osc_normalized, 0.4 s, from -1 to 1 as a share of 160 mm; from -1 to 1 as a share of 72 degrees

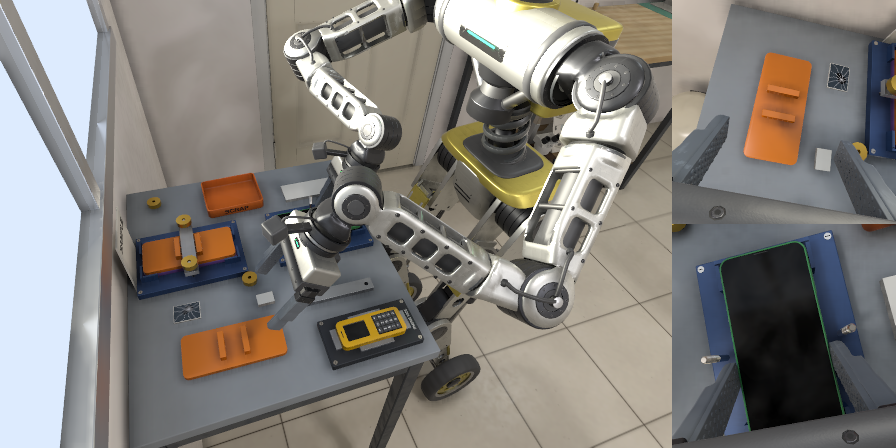R 378 -4 41, 43 -4 -90, -9 -100 0, 76. L 558 191 126, 57 -7 -82, -12 -99 0, 91. Base. Camera 643 547 650, -32 -62 -72, -91 41 6

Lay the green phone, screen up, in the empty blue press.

[-0.003, -0.003, -0.061, 0.000, 0.000, 0.000, -0.21, 0.000, 0.000, 0.000, 0.000, 0.000, 0.000, -0.65, 0.000, 0.000, 0.000]
